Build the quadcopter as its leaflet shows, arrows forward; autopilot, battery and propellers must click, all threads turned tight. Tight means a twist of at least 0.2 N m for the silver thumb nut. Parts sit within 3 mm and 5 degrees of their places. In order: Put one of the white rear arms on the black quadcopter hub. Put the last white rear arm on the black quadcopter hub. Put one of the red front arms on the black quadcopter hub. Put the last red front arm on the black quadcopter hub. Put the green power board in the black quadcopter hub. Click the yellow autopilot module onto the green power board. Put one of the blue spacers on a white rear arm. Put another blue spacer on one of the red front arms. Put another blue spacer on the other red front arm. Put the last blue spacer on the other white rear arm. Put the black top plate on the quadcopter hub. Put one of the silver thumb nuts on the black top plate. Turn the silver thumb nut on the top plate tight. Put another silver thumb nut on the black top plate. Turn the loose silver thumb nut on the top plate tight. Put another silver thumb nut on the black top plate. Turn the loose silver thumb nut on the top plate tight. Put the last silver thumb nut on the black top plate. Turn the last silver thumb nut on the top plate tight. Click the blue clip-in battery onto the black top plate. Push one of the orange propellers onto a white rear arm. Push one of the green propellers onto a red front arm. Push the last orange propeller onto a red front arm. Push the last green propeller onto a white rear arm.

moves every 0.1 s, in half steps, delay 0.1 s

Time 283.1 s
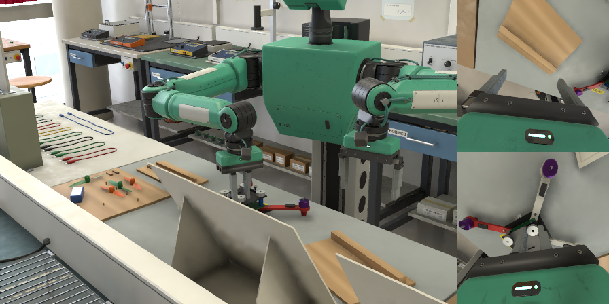C519 R501651591500600501406500466023e445601665 L573629544501600500420501561110e660582574

R500502502
hold
hold
R500502502498548500504
R500502502498598500500
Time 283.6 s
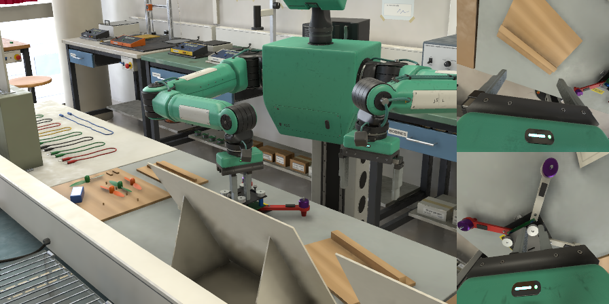C519 R501651591500600500402500480023e445602665 L573629544501600500420501561110e660582574

R500502502500614500500
R500502502500616500500
R500502502500616500500
R500502502500616500500
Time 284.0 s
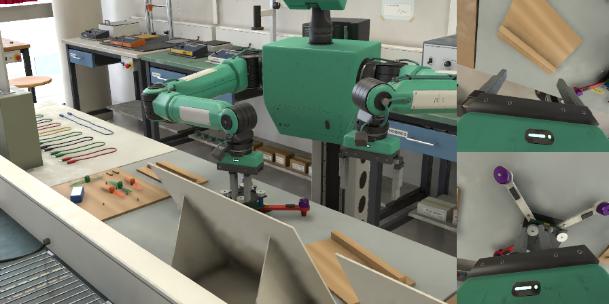C519 R501651591500600500421500561023e446603665 L573629544501600500420501561110e660582574

R500502502500616500500
R500502502498618500500
R500502502498618500500
R500502502500616500500
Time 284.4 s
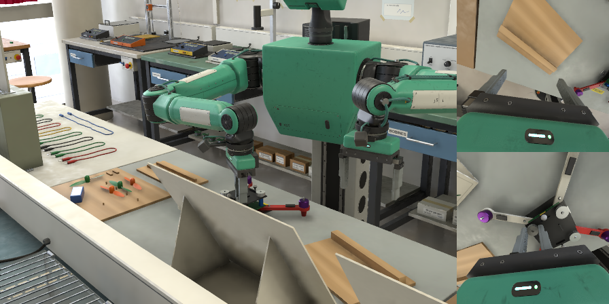C519 R501651591500600500497500600023e446604665 L573629544501600500420501561110e660582574

R500502502500616500500
R500502502498616500500e504522500
R500502502498616500500
R500502502500616500500
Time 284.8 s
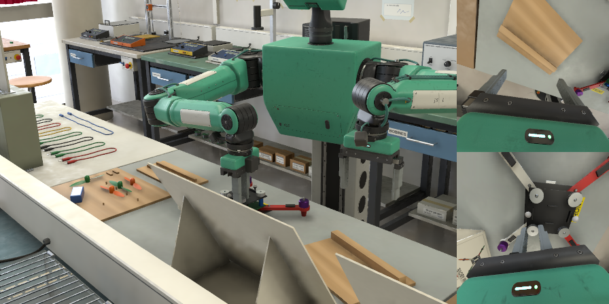C519 R501651591499600500574500567023e446607665 L573629544501600500420501561110e660582574

R500502502500616500500
R500502502498616500500
R500502502498616500500
R500502502500618500500
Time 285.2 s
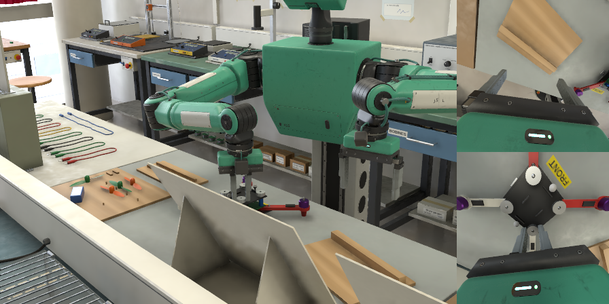C519 R501651591500600500599500486023e447610665 L573629544501600500420501561110e660582574

R500502502500618500500
R500502504498616500500
R500502504498616500500e498492500
R500502504500616500500
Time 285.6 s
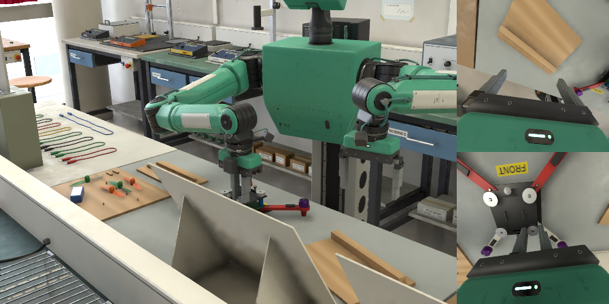C519 R500651591499600500553500415023e447611665 L573629544501600500420501561110e660582574

R500502504500616498500
R500502504500616498500
R500502504500616500500
R500502504500608500500
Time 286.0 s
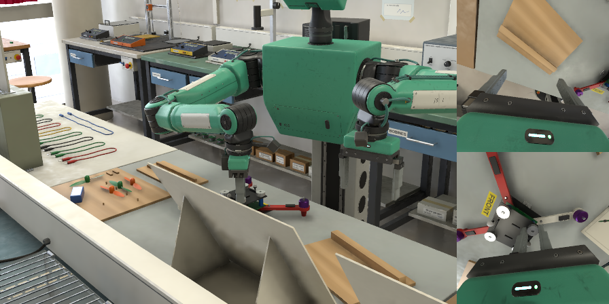C519 R500651591500600500468500405023e448613665 L573629544501600500420501561110e660582574

R500502502500566500500
R500502502500524500500
hold
hold
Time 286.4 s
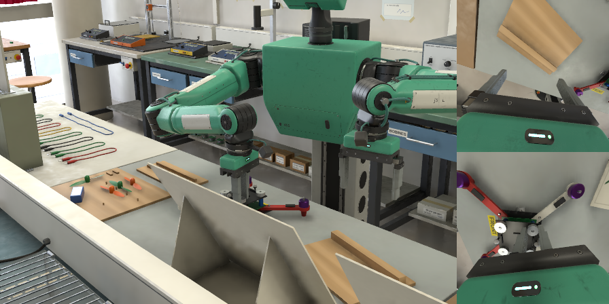C519 R500651591500600500442500419023e448614665 L573629544501600500420501561110e660582574

R500502502500500500510
R500502502500500500507
hold
hold
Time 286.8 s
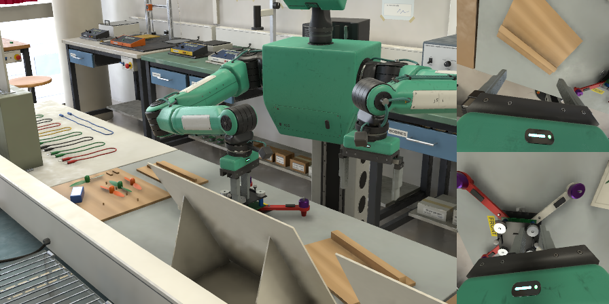C519 R500652591500600501441500419030e448614665 L573629544501600500420501561110e660582574

R500496504498490500500
R500490504500450500500
R500484502500408500500
R502482502500388500500
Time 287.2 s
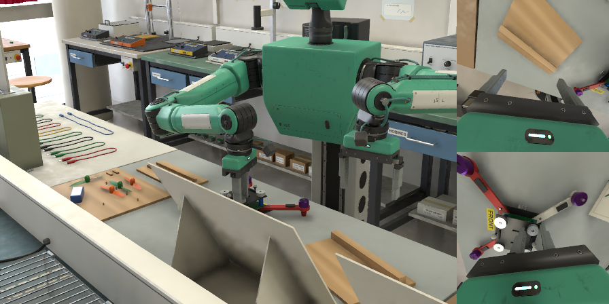C519 R501650591500600500474500403030e448612665 L573629544501600500420501561110e660582574

R500484502500382500500
R500490504500382500500
R498494504500384500500
R500498502500384500500
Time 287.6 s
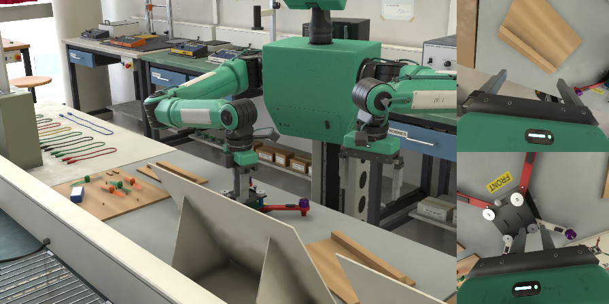C519 R501648591499600500559501419030e447608665 L573629544501600500420501561110e660582574

R500498502500384500500
R500498502500384500500
R498498504500382500500
R498498504500382500500
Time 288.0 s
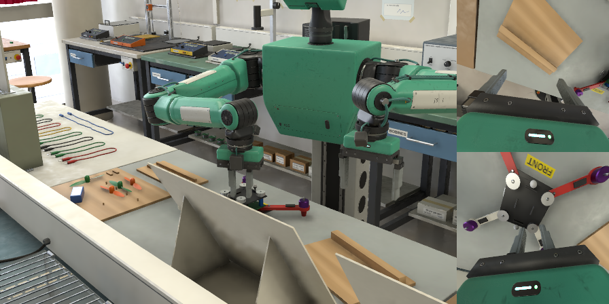C519 R501648591499600500600501506030e446605665 L573629544501600500420501561110e660582574

R500498502500384498500
R500498502500384500500
R498498502500384500500
R500496504500382500500
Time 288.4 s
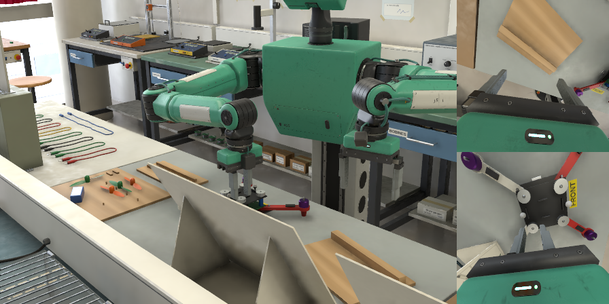C519 R501648591499600500568500574030e446603665 L573629544501600500420501561110e660582574

R500498504500382500500
R500498504500384500500
R498498502500384500500
R498496502500384500500
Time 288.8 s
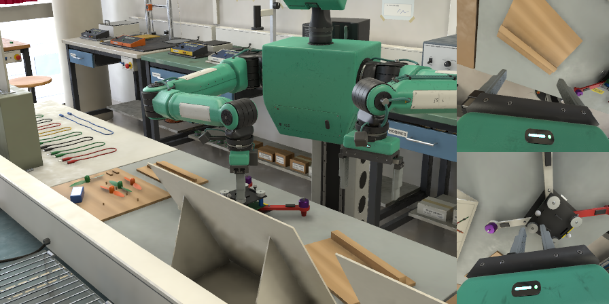C519 R501648591499600500474500597030e445601665 L573629544501600500420501561110e660582574

R500496502500384500500
R500498502500384500500
R500500504500382500500
R500504504500382500500
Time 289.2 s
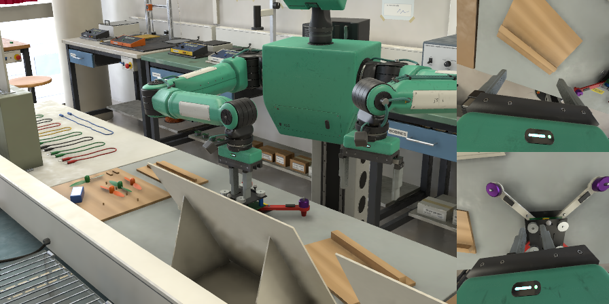C519 R501648591500600500414500551030e445599665 L573629544501600500420501561110e660582574

R500508502500384500500
R500512502500384500500
R500514504500390500500
R500508504500432502500
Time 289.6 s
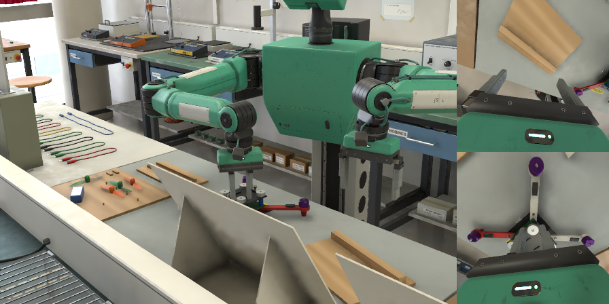C519 R501650591500600500405500468030e445600666 L573629544501600500420501561110e660582574

hold
R500498502500496500500
hold
hold
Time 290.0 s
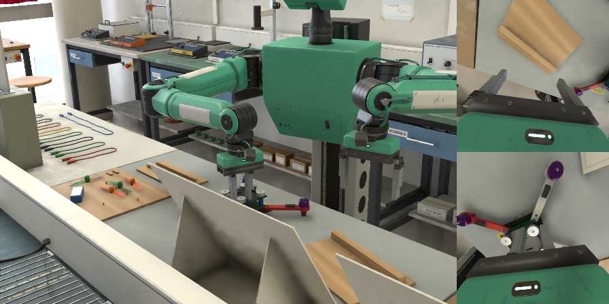C519 R501651591500600500409500458030e445600665 L573629544501600500420501561110e660582574

R500498504500550500488
R500498504500600500500e504516498
R500498502500616500500
R500498502500616500500
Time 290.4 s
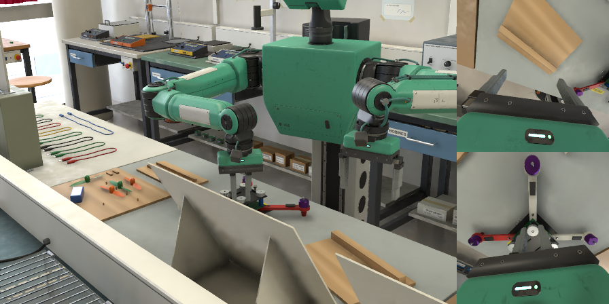C519 R501651591500600500401500515023e446602665 L573629544501600500420501561110e660582574

R500498502498618500492
R500498502498618500500
R500498502500616500500
R500498502500616500500
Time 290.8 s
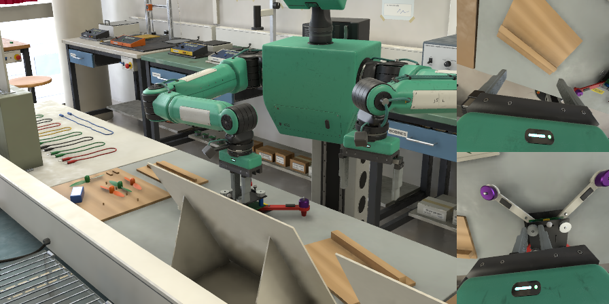C519 R501651591500600500449499586023e446603665 L573629544501600500420501561110e660582574

R500498502498618500500
R500498504498618500500
R498498504498616500500
R498498502498616500500
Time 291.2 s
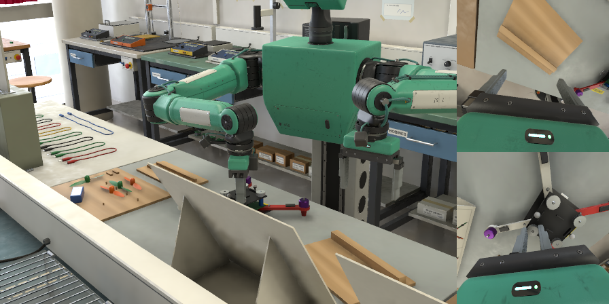C519 R501651591500600500535500594023e446605665 L573629544501600500420501561110e660582574

R500498502498618500500
R500498502498618500500
R500498502498616500500
R500498502500616500500
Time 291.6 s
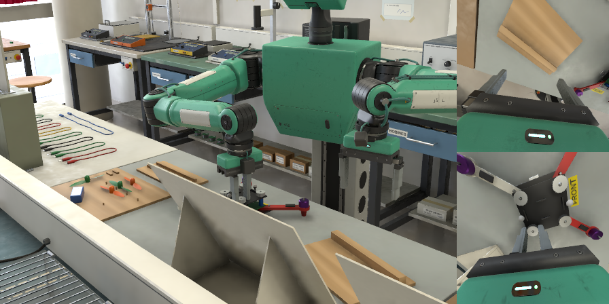C519 R501651591500600500595500532023e446607665 L573629544501600500420501561110e660582574

R500498502500616500500
R500498502500618500500
R500498502500618500500
R500498502498616500500
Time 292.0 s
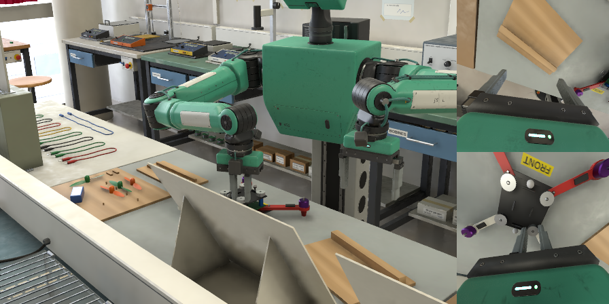C519 R501651591500600500585500447023e447609665 L573629544501600500420501561110e660582574

R500498502498616500500
R500498502500618500500
R500498502500618500500e502500498
R500498502500616500500e498492500
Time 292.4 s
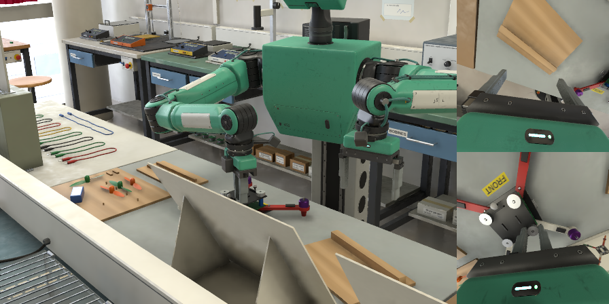C519 R501651591499600500512500401023e447611665 L573629544501600500420501561110e660582574

R500498504500616500500
R500498504498610500500
R500498502498568500500
R500498502500524500500
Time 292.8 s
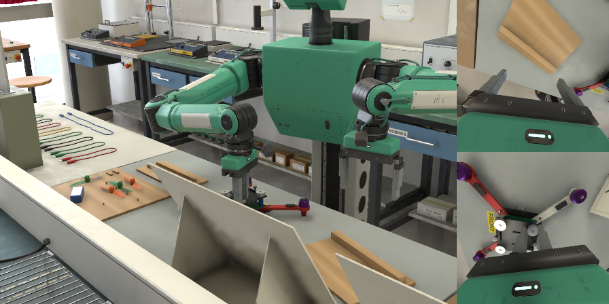C519 R501651591500600500443500418023e447612665 L573629544501600500420501561110e660582574

hold
hold
R500498504500498500510
R500498504500500500507
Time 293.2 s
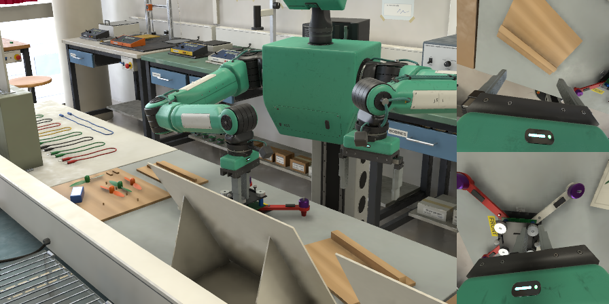C519 R501651591500600501442500419030e447612665 L573629544501600500420501561110e660582574

hold
hold
R498498502498490500500
R498492502498450500500
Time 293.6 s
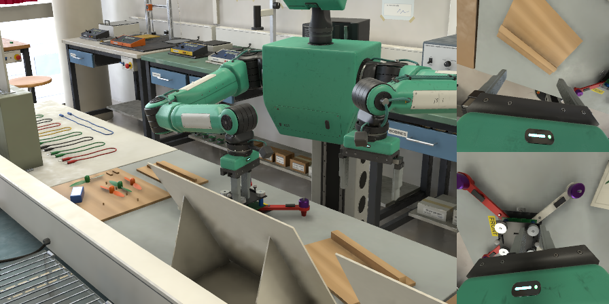C519 R501651591500600500444500417030e447612665 L573629544501600500420501561110e660582574

R500484502500406500500
R500482502500388500500
R500484502500384500500
R500490504500382500500
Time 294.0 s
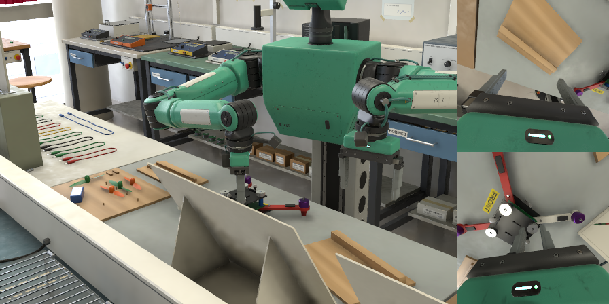C519 R501648591500600500518500402030e447608665 L573629544501600500420501561110e660582574

R500496504500382500500
R498498504500384500500
R498498502500384500500
R500498502500384500500
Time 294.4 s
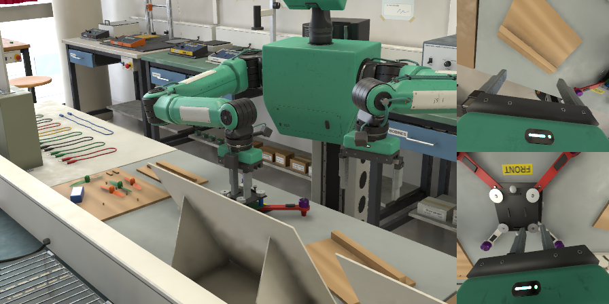C519 R501648591500600500593500462030e446605665 L573629544501600500420501561110e660582574

R500498502500382500500
R500498504500382500500
R500498504500384500500
R500498504500384500500
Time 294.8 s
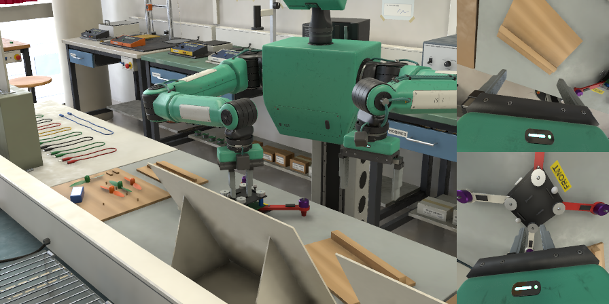C519 R501648591499600500588500548030e446603665 L573629544501600500420501561110e660582574

R498498502500382500500
R498498502500382500500
R500498502500384498500
R500498504500384498500
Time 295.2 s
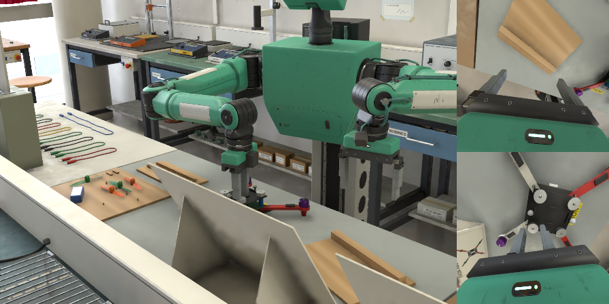C519 R501648591500600500518500598030e446601665 L573629544501600500420501561110e660582574

R498498504500384500500
R500496502500382500500
R500498502500382500500
R500498502500384500500
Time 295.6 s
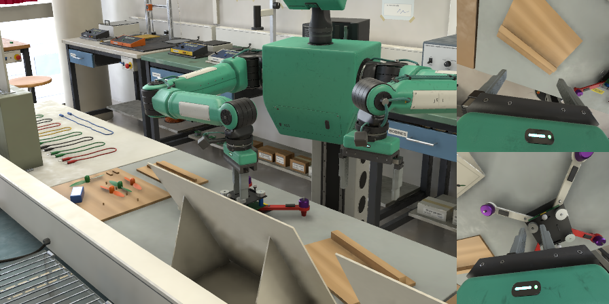C519 R501648591500600500435500576030e445600665 L573629544501600500420501561110e660582574

R500500504500384500500
R500504504500382500500
R500508502500382500500
R500512502500384500500
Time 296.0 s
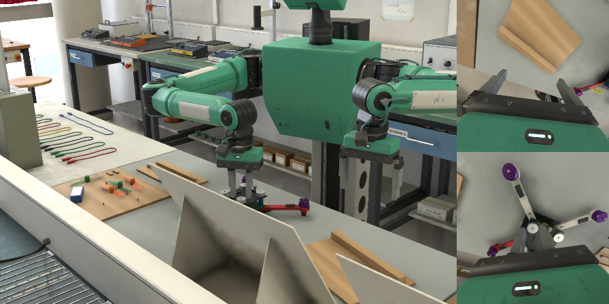C519 R501649591500600500400500508030e445599665 L573629544501600500420501561110e660582574

R500512504500392500500
R498508504500432500500
R498502502500476500500
R500498502
